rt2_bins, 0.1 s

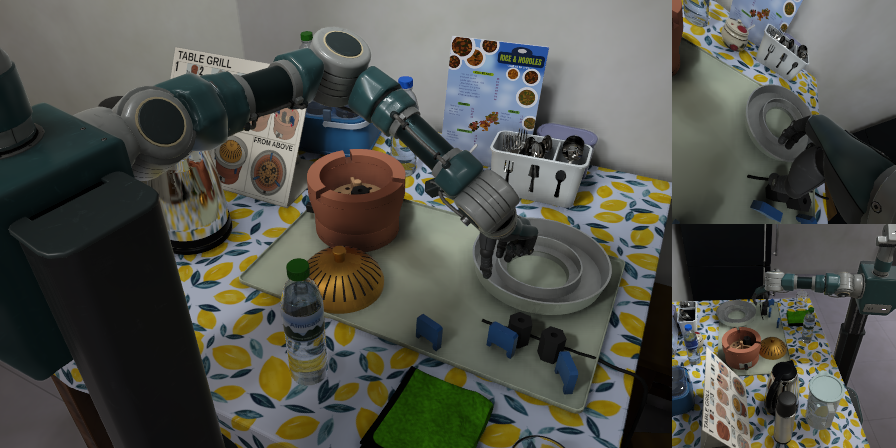R -248 -597 141, 0 1 -100, -3 -100 -1, 46, tips 14 16 124, 24 77 125, 7 77 126, -10 41 65, -21 39 60. Base. Camera -560 183 845, 53 -60 -60, -77 -63 -4

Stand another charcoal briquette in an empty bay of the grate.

0 110 131 123 128 128 102 133 128 128 128 128 128 128 128 128 128 128 128 128 128 128 128 128 128 128
